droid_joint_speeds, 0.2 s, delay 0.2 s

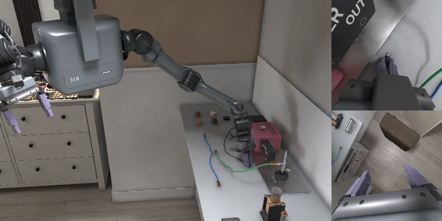R joints -4 119 33 139 -65 31 -36, 357 -277 539, 23 17 -96, 30 -95 -10, 94. L joints 2 46 6 50 -50 -21 32, 395 638 16, 34 -1 -94, -2 -100 0, 11. Torso joints 684. Base. Camera 1224 -344 962, -76 46 -46, 53 85 -3

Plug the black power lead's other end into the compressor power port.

[0.00, 0.00, 0.00, -0.01, -0.01, 0.00, -0.01, 0.00, -0.52, 0.00, 0.46, 0.51, -0.01, -0.22, 0.65, 0.99, 0.000, 0.000, 0.000, 0.00]
